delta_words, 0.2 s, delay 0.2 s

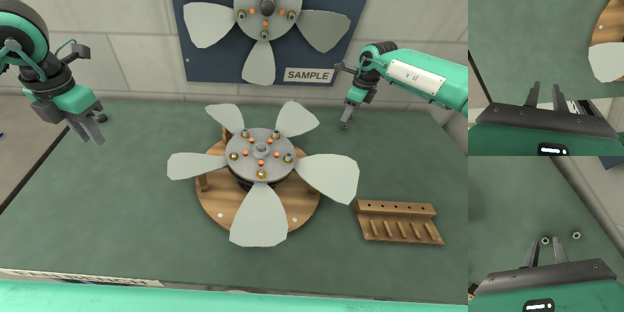R 396 488 594, -1 100 0, 61 0 79, 29. L -306 328 325, 0 100 0, 94 0 -34, 26. Base. Head 3 50. Camera 533, 0 77 64, 100 0 0

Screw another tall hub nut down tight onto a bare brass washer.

R right 2 L right 3 B500500500 E499500
